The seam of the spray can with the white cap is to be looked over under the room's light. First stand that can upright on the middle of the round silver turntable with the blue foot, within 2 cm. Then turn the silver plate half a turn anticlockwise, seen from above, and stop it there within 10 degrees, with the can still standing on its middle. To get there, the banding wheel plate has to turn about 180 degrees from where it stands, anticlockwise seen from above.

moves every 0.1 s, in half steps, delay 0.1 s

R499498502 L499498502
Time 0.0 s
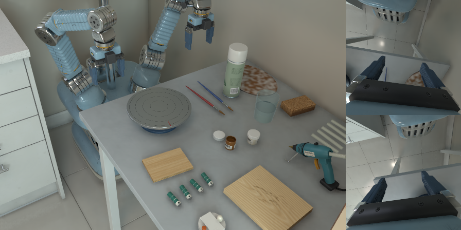C539 R446679520500600500583500555094e389653564 L531672576500600500583500555094e510652642

L501498498498500499500
L503496495493500496500
L509494487487500491500
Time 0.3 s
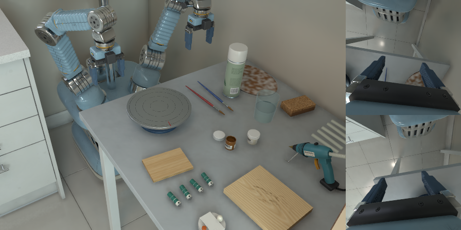C539 R446679520500600500583500555094e389653564 L531673575500600500583500555094e510652642

R499496502 L514494478480500487500
L518494469475500484500
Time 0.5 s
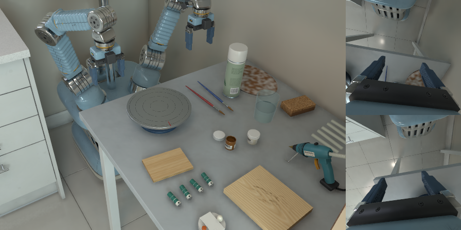C539 R446679520500600500583500555094e389653564 L532672574503600496583500555094e509652644

L520494465470502481500
L522492462468502479500
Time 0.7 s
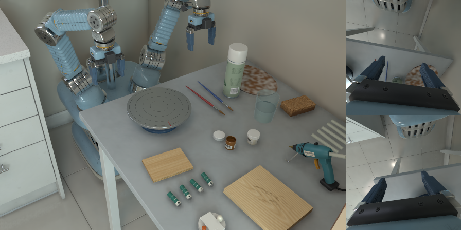C539 R446679520500600500583500555094e389653564 L534672571508599487583500555094e509652646

L524490463468500479500
L522490462468500479500
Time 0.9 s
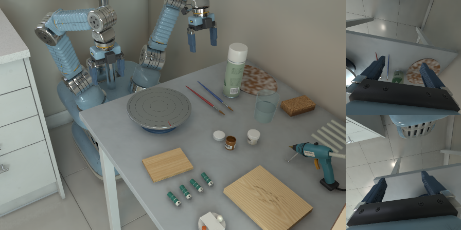C539 R446679520500600500583500555094e389653564 L536672567515596476584500554094e508651650

L523490465466500478500
L521490464466500478500
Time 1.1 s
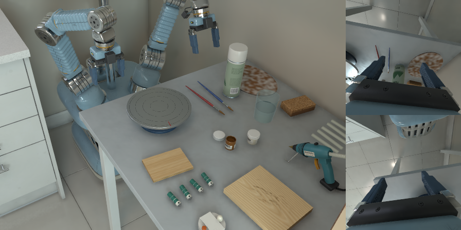C539 R446679520500600500583500555094e389653564 L539671563522592466584500555094e508651653

L521490464466500478500
L521488464468500479500
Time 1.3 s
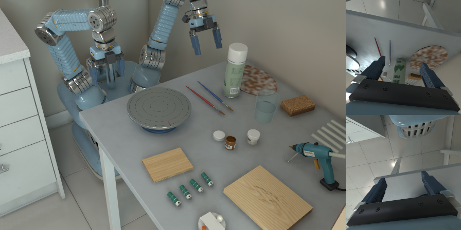C539 R446679520500600500583500555094e389653564 L541670559529585456584500555094e507651657

L523488465468502479500
L523488465466502478500
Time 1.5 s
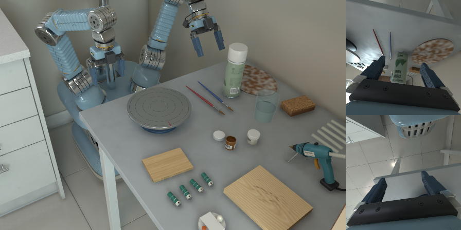C539 R446679520500600500583500555094e389653564 L543670555535577447584500555094e507651660

L522488466466500478500
L521486468468500479500
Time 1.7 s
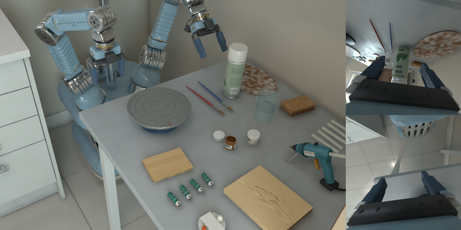C539 R446679520500600500583500555094e389653564 L546669551540568438584500554094e506651662

L518486471471500482500
L516488475476500485500
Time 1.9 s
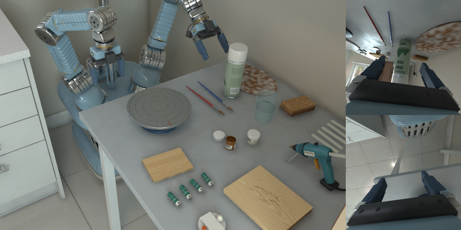C539 R446679520500600500583500555094e389653564 L548668548544558431584500554094e506651664

L511490479479500489500
L507494485485502490500
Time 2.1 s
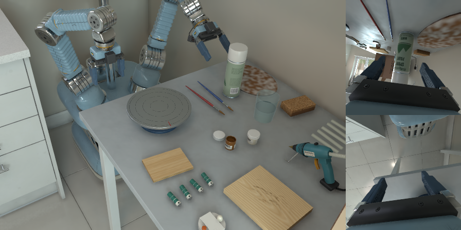C539 R446679520500600500583500555094e389653564 L550666545547549427584500554094e506651665

L503494492490502494500
hold
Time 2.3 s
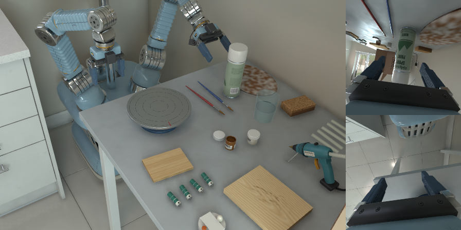C539 R446679520500600500583500555094e389653564 L551666543548543424584500554094e506652665

L500496500
hold
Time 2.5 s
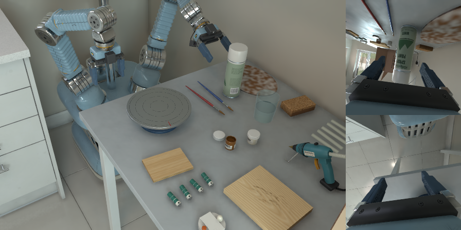C539 R446679520500600500583500555094e389653564 L551666543549541423585500553094e506652666

hold
hold
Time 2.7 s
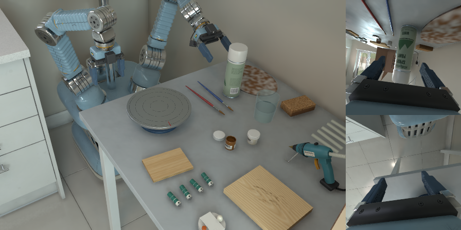C539 R446679520500600500583500555094e389653564 L551666543549541423585500553094e506652666

hold
hold
L498494503
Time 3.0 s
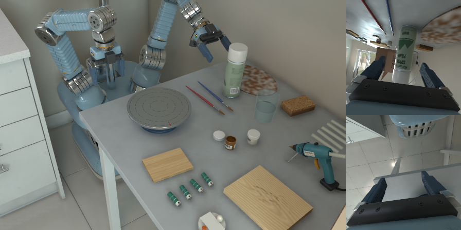C539 R446679520500600500583500555094e389653564 L551666543549541423585500553094e506652665

hold
hold
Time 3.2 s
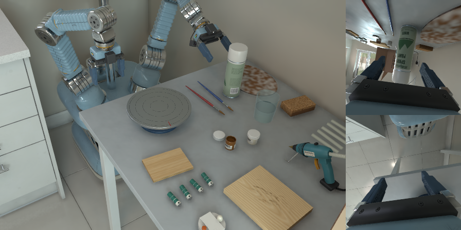C539 R446679520500600500583500555094e389653564 L551666543549541423585500553094e506652666

hold
L504502493
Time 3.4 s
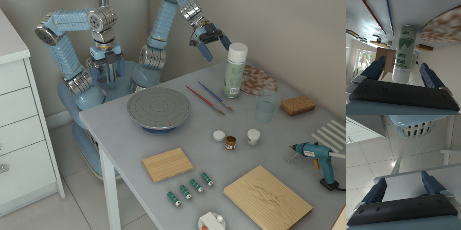C539 R446679520500600500583500555094e389653564 L551665543549541423585500553094e506652666

L511508486
L523518472
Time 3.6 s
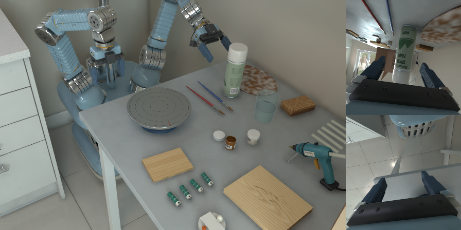C539 R446679520500600500583500555094e389653564 L552666542549541423585500553094e506651665

L532522461498498499500
L538522453
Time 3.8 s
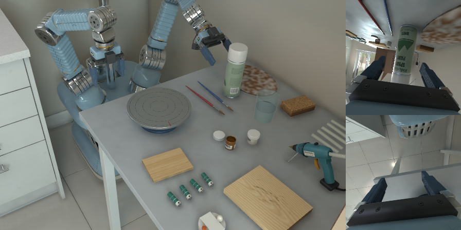C539 R446679520500600500583500555094e389653564 L554668539549541423585500553094e507651662

L536516452
L532510454
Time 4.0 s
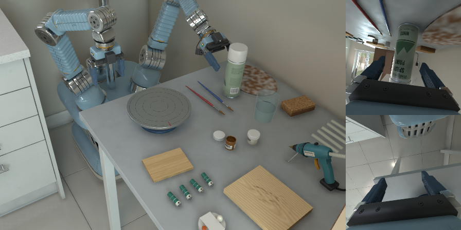C539 R446679520500600500583500555094e389653564 L559671532549541423584500554094e509652654

L526506460
L519502470
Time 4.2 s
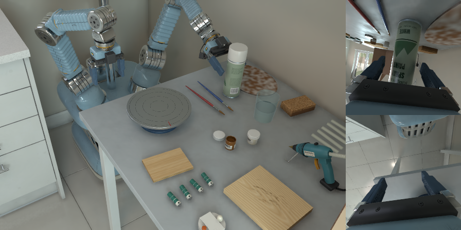C539 R446679520500600500583500555094e389653564 L561672528549541423584500554094e510652652

L512500482
hold
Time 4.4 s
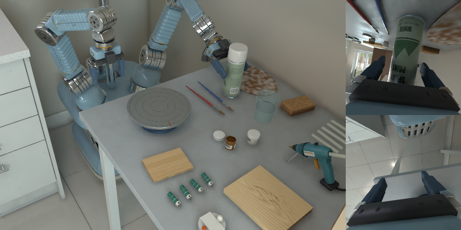C539 R446679520500600500583500555094e389653564 L563673525549541423584500554094e511652648

L501496498
hold
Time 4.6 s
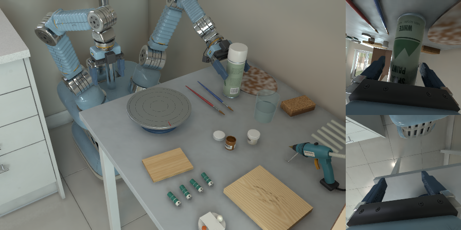C539 R446679520500600500583500555094e389653564 L564673525549540423584500554094e512652647

L499496502500500500460
L499496502500500500460
L499496502500500500460
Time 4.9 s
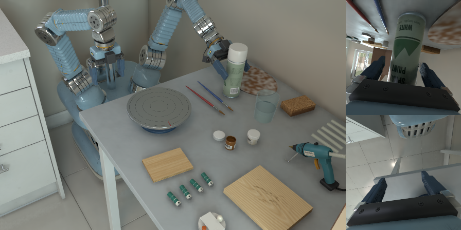C539 R446679520500600500583500555094e389653564 L564673525549540423584500554093e512653647

L499498502500500500460
L499498502500500500490
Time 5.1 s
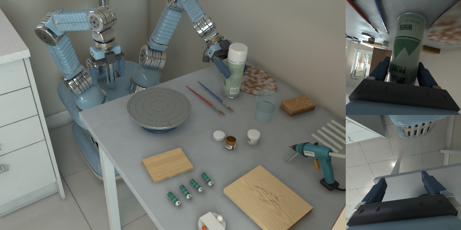C539 R446679520500600500583500555094e389653564 L564673525549540423584500554068e512653647

L499498502500500500490
L499498502500500500490
hold
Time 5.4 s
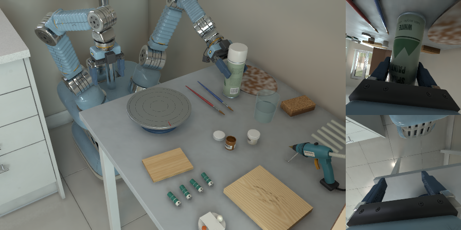C539 R446679520500600500583500555094e389653564 L564673525549540423584500554068e512652647

hold
hold
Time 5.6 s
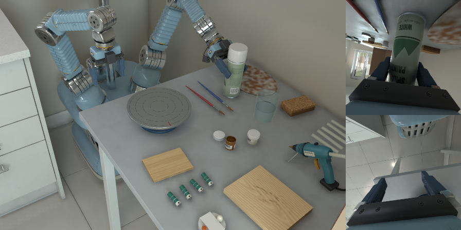C539 R446679520500600500583500555094e389653564 L564673525549540423584500554068e512652647

hold
L499486502
L497470501
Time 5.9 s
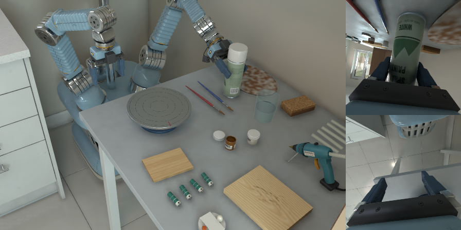C539 R446679520500600500583500555094e389653564 L564672525549541423584500554068e512653646

L494440501
L489418498498502499500
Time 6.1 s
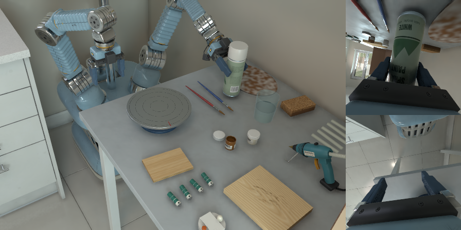C539 R446679520500600500583500555094e389653564 L564668525549541423584500554068e512653646

L475408487498506499500
L457412475498510499500
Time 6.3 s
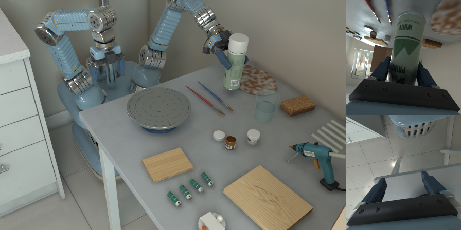C539 R446679520500600500583500555094e389653564 L563661524549541423585500553068e512653645

L433434459498514499500
L417458451498516499500
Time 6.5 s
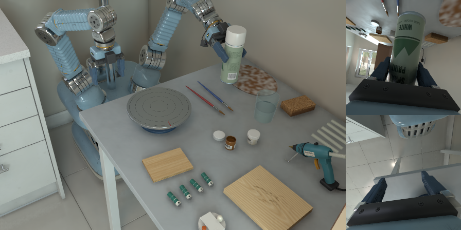C539 R446679520500600500583500555094e389653564 L558653521546541421587500550068e511653642

L405480444500518500500
L401490443500520500500
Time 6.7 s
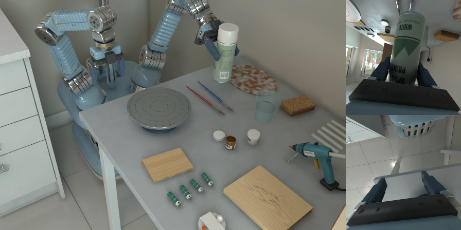C539 R446679520500600500583500555094e389653564 L549650516541540418589500545068e511653639

L404496443498520499500
L403496444498520499500
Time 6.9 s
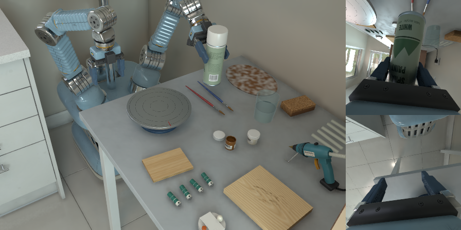C539 R446679520500600500583500555094e389653564 L539649509535541416592500538068e509653634

L404496446500520500500
L404496446500520500500
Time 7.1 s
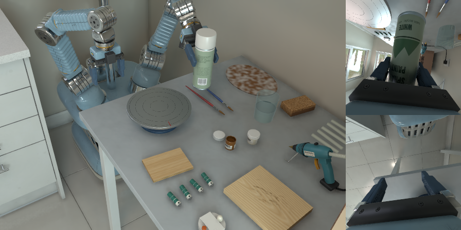C539 R446679520500600500583500555094e389653564 L529650504529541413595500532068e508654630

L403496444500520500500
L403496444498520499500
